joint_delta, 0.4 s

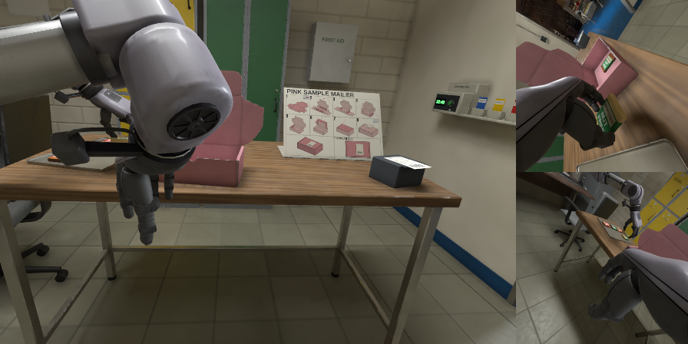R joints 16 2 92 48 -109 -84, 445 -156 902, -2 11 -99, -16 98 12, 50, tips 15 15 124, 23 79 126, 5 79 126, -14 80 121, -35 80 109. L joints -12 19 114 12 -59 -20, 431 374 904, 14 31 -94, -92 39 0, 50, tips 14 -16 124, 24 -83 125, 5 -79 125, -12 -42 57, -28 -39 52. Torso joints 561. Base. Camera 440 -514 1097, 43 84 -33, 90 -43 6

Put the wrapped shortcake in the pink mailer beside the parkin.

R500499500500501500501t500500500i500501500m500501500r500500500l500500500 L645297416362429401485t501493499i500505500m500502500r500501501l500500500
